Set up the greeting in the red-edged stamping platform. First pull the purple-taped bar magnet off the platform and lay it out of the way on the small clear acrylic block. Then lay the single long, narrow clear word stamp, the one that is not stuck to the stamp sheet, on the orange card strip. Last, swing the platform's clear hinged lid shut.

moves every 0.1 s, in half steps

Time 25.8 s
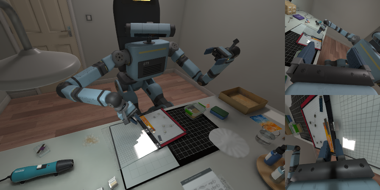C534 R493631377564577503430560462017e378611426 L604562443407507464464467587094e644640518

R421500456508502480500
R413502452506502480500
R415502454506504482500
R437502465504502486500
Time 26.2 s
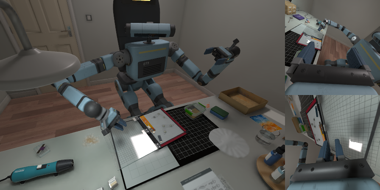C534 R474631367575566506439572467017e368596434 L604562443407507464464467587094e644640518

R460502477504500490500e492492510
R468502481504502492500e496534512
R466504481502502494500e496550516
R464504481502502494500e500560516
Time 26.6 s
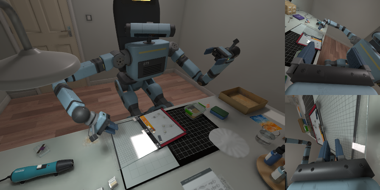C534 R466632362579560506444577469017e367600437 L604562443407507464464467587094e644640518

R454510475504502490500e510594518
R435520465504502488500e526632523
R439528467502502490500e538628517
R460530477502500496500e540598509
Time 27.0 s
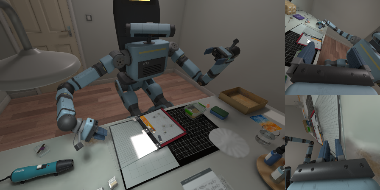C534 R453635355584554506450582472017e371624442 L604562443407507464464466587094e644640518

R482520490e530556501
Re512520500
hold
hold
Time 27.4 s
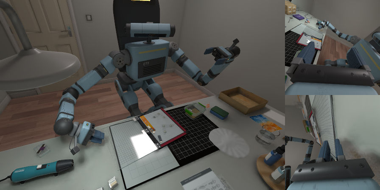C534 R451638354584554507450582473017e375631442 L604562444407507464464467587094e644640518

hold
hold
R500518498e516528502
R500532498e530552507
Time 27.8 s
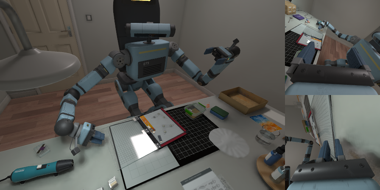C534 R451641354584554507450582472017e376634442 L604562444407507464464467587094e644640518

R506530502e524542506
R512518506
R516508510
R516504508
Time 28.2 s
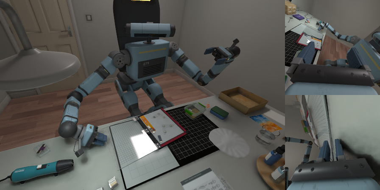C534 R454644355584554507450582472017e380640443 L604562444407507464464467587094e644640518

R510502504
R504502502
hold
R502502500500500500497
hold
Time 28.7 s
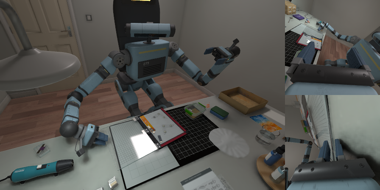C534 R454644355584554507450582472017e380640443 L604562444407507464464467587094e644640518

hold
R500500500500500500497
hold
hold
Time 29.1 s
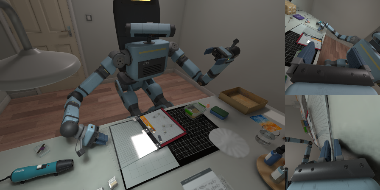C534 R454644355584554507450582472012e380640443 L604562444407507464464467587094e644640518

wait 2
R500492500
R500480500498500502500
R502460502498500504500
R504442502496500508500
